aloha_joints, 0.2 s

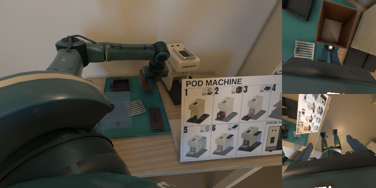R joints 152 3 -123 48 -27 115 -139, 411 -64 551, 0 0 -100, 0 -100 0, 110. L joints 80 70 -86 98 68 -86 96, 472 448 98, 13 28 -95, 92 -40 0, 9. Torso joints 351. Base. Head 50 41. Camera 83 65 507, 48 58 -66, 77 -64 0
[1.393, 1.221, -1.507, 1.715, 1.180, -1.506, 1.677, 0.09, 2.655, 0.052, -2.151, 0.840, -0.478, 2.011, -2.434, 1.00, 0.351, 0.000, 0.000, 0.000, 0.880, 0.720]

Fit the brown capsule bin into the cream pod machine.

[1.397, 1.220, -1.509, 1.716, 1.181, -1.509, 1.677, 0.00, 2.655, 0.052, -2.151, 0.839, -0.478, 2.012, -2.434, 1.00, 0.351, 0.000, 0.000, 0.000, 0.879, 0.720]
